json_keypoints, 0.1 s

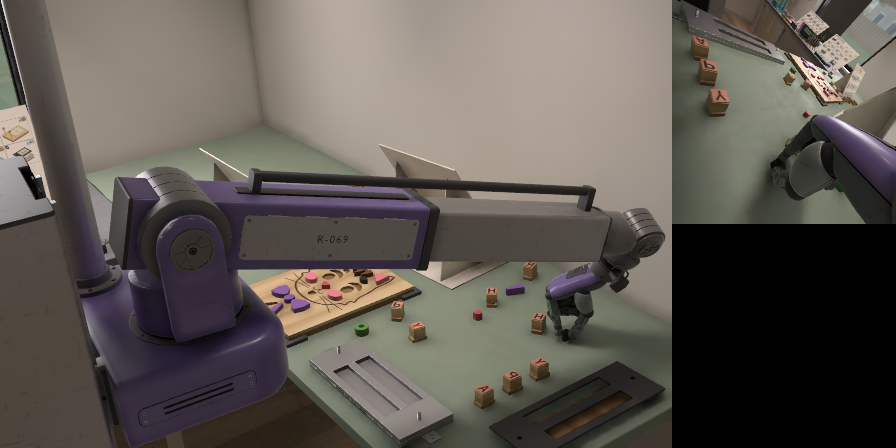R 721 34 19, 0 0 -100, -61 79 0, 0, tips 15 38 121, 16 60 122, 7 33 80, -8 30 72, -16 31 63. Base. Camera -182 -1002 883, 38 83 -42, 89 -45 -9
{"arm": {"points": [721.5, 34.1, 138.6, 727.2, 26.0, 18.6, 715.0, 41.8, 18.6], "thumb": [15.1, 38.0, 121.4], "index": [16.2, 60.4, 121.9], "middle": [6.7, 33.4, 80.3], "ring": [-8.3, 29.5, 72.5], "little": [-16.3, 30.7, 62.9]}, "base": [0.0, 0.0, 0.000]}

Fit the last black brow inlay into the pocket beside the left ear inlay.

{"arm": {"thumb": [16.2, 49.0, 117.3], "index": [17.9, 49.4, 119.1], "middle": [6.7, 32.4, 76.3], "ring": [-8.3, 28.5, 68.5], "little": [-16.3, 29.7, 58.9]}}
